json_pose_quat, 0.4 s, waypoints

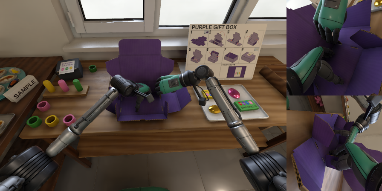R 565 -123 50, 54 17 -82, -24 97 4, 0, tips 14 40 123, 21 56 125, 4 51 125, -12 49 121, -28 51 109. L 533 -34 15, 0 -4 -100, -81 58 -2, 94, tips 14 9 123, 21 -99 125, 5 -99 124, -13 -100 122, -28 -100 105. Base. Head -3 40. Camera 149 -5 502, 66 -5 -75, -6 -100 1
{"right": {"position": [0.565, -0.123, 0.050], "rotation": [0.290, -0.109, 0.949, 0.056], "gripper": 0.000, "thumb": [0.014, 0.040, 0.123], "index": [0.021, 0.056, 0.125], "middle": [0.004, 0.051, 0.125], "ring": [-0.012, 0.049, 0.121], "little": [-0.028, 0.051, 0.109]}, "left": {"position": [0.533, -0.034, 0.015], "rotation": [0.008, 0.456, -0.890, 0.017], "gripper": 0.094, "thumb": [0.014, 0.009, 0.123], "index": [0.021, -0.099, 0.125], "middle": [0.005, -0.099, 0.124], "ring": [-0.013, -0.100, 0.122], "little": [-0.028, -0.100, 0.105]}, "base": [0.000, 0.000, 0.000], "head": [-0.060, 0.694]}

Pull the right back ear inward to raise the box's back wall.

{"right": {"position": [0.566, -0.123, 0.031], "rotation": [0.283, -0.098, 0.953, 0.050], "thumb": [0.017, 0.050, 0.120], "index": [0.020, 0.050, 0.122], "middle": [0.005, 0.046, 0.123]}, "left": {"position": [0.532, -0.031, 0.002], "rotation": [0.016, 0.460, -0.888, 0.009], "gripper": 0.090, "thumb": [0.015, 0.005, 0.124], "middle": [0.004, -0.100, 0.125]}}
